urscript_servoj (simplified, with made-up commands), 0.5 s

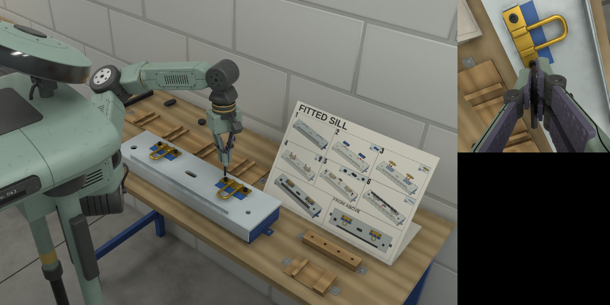R joints -57 105 64 119 60 100 35, 588 -60 153, -3 -9 -100, -97 24 1, 5. Torso joints 618. Base. Camera -156 -898 976, 54 60 -59, 75 -67 1
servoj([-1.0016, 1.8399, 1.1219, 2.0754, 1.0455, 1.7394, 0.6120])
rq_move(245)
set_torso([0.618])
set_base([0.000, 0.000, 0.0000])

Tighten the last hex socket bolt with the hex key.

servoj([-1.1550, 1.9684, 1.1358, 2.0684, 0.9572, 1.6896, 0.0044])
rq_move(255)
